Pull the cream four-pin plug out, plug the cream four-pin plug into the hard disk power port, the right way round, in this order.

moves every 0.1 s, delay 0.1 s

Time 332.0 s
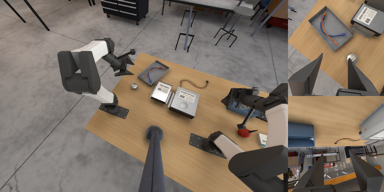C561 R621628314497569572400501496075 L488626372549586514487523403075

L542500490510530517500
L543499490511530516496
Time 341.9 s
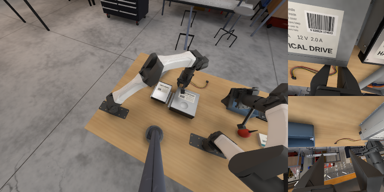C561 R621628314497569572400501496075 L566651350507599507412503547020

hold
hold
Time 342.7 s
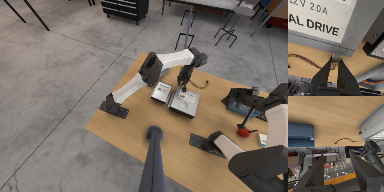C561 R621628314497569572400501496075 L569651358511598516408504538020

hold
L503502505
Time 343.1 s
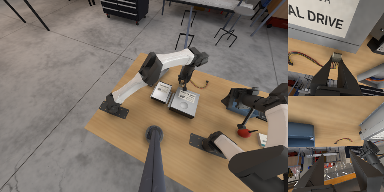C561 R621628314497569572400501496075 L570650360514597519408506539020

L494500508501500500500
L487498512500501500500
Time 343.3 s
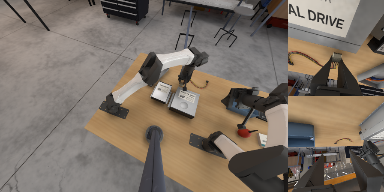C561 R621628314497569572400501496075 L570651360514597519408506539020

L473497518498502501500
L464492524497502500500
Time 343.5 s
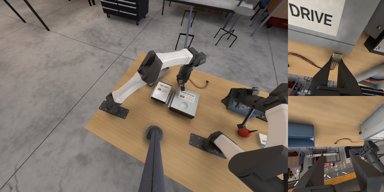C561 R621628314497569572400501496075 L567652362512598518408504539020

L459488526497502500500
L460487524497502499500
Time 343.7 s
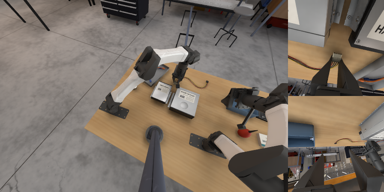C561 R621628314497569572400501496075 L558653367510598514409503540020

L464490518497502500500
L467493513497501500500
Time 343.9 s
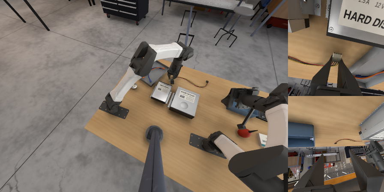C561 R621628314497569572400501496075 L551652371509599512409503541020

L472496509497501500500
L476496505
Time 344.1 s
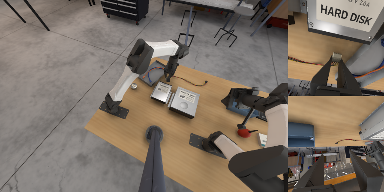C561 R621628314497569572400501496075 L544652373508599510409503542020

L484495501
L490493498500501498500
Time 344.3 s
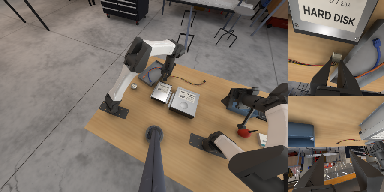C561 R621628314497569572400501496075 L540652374507599508409502542020

L495492495
L498493493501500498500
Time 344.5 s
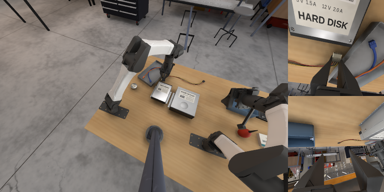C561 R621628314497569572400501496075 L538652372507599508410503543020

L498494493
L499495494
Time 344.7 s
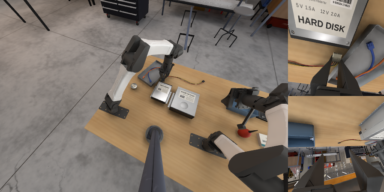C561 R621628314497569572400501496075 L537652371506599508409502542020

L500495494
L501494495
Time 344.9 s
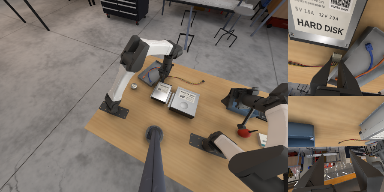C561 R621628314497569572400501496075 L537652371506599508409502542020

L501494496502500498500
hold
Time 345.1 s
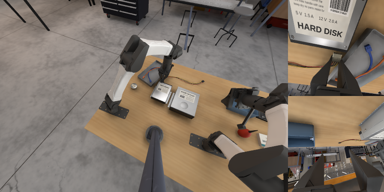C561 R621628314497569572400501496075 L536652370507599508410503542020

hold
hold
